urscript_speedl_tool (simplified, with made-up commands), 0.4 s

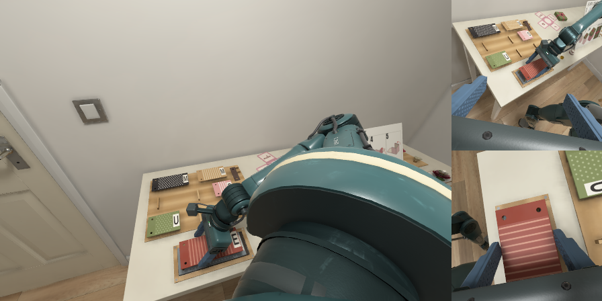R -73 523 252, -48 87 -14, -27 0 96, 75. L -280 233 66, 46 61 65, 87 -14 -48, 110. Base. Camera 570, 0 57 82, 100 0 0

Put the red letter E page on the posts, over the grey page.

right: speedl(in_tool([0.012, 0.001, 0.021, 0.00, 0.00, 0.00]), a=5)
right: rq_move(99)
left: speedl(in_tool([0.000, 0.000, 0.000, 0.00, 0.00, 0.00]), a=5)
left: rq_move(0)
set_base([0.000, 0.000, 0.000])
